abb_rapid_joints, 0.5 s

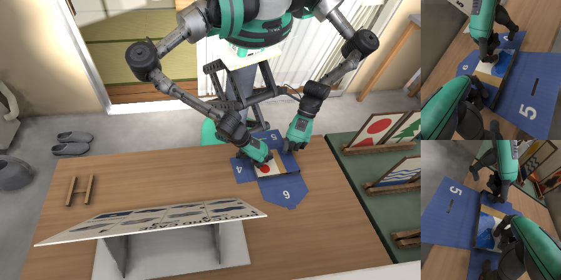R joints 31 75 -39 111 89 -49 -31, 449 -273 14, -2 -3 -100, 60 80 -3, 30, tips 16 16 107, 16 79 109, 6 44 74, -10 40 66, -21 39 60. L joints 75 15 -85 93 54 -61 26, 457 -122 19, -6 8 -99, -58 81 10, 29, tips 16 -16 107, 16 -77 107, 6 -44 74, -10 -40 66, -22 -39 60. Torso joints 217. Base. Camera 757 -620 695, -53 30 -79, 48 88 2
T_ROB_R: MoveAbsJ [31.0,75.2,-39.1,110.9,88.7,-48.5,-31.0], vmax, fine, tool0;
T_ROB_R: g_MoveTo 30.1;
T_ROB_R: Set_thumb [16.1,16.4,106.7];
T_ROB_R: Set_index [15.6,79.3,108.7];
T_ROB_R: Set_middle [6.3,43.7,74.1];
T_ROB_R: Set_ring [-9.9,40.3,65.8];
T_ROB_R: Set_little [-21.1,39.1,59.7];
T_ROB_L: MoveAbsJ [74.8,15.0,-85.1,92.7,53.8,-60.7,26.0], vmax, fine, tool0;
T_ROB_L: g_MoveTo 28.9;
T_ROB_L: Set_thumb [15.8,-16.2,106.8];
T_ROB_L: Set_index [16.3,-76.6,106.7];
T_ROB_L: Set_middle [6.2,-43.6,74.4];
T_ROB_L: Set_ring [-9.6,-40.5,66.3];
T_ROB_L: Set_little [-21.5,-38.9,59.9];
Set_torso [217.0];
Set_base [0.0,0.0,0.0];

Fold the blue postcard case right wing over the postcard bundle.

T_ROB_R: MoveAbsJ [21.2,93.0,-40.9,116.9,91.0,-23.4,-24.3], vmax, fine, tool0;
T_ROB_R: g_MoveTo 29.6;
T_ROB_R: Set_thumb [15.9,15.7,106.3];
T_ROB_R: Set_index [15.6,77.6,108.6];
T_ROB_R: Set_middle [6.1,43.8,74.6];
T_ROB_R: Set_ring [-9.7,40.3,66.2];
T_ROB_R: Set_little [-21.2,39.3,59.7];
T_ROB_L: MoveAbsJ [74.7,14.8,-85.2,92.1,53.9,-61.0,26.2], vmax, fine, tool0;
T_ROB_L: g_MoveTo 30.2;
T_ROB_L: Set_thumb [15.7,-15.9,106.5];
T_ROB_L: Set_index [15.1,-80.5,109.0];
T_ROB_L: Set_middle [6.2,-43.5,74.4];
T_ROB_L: Set_ring [-9.6,-40.5,66.4];
T_ROB_L: Set_little [-20.8,-38.9,59.6];
Set_base [0.0,-0.1,0.0];
